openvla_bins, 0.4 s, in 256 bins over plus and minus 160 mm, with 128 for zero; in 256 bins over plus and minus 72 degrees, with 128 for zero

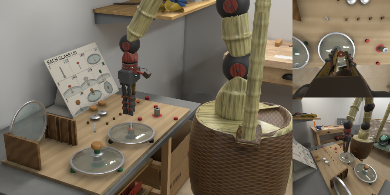R -67 47 1629, -1 93 38, 46 -33 82, 23. Base. Camera 772, 1 -93 -37

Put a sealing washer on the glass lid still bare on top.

130 150 118 128 128 128 34 128 128 128
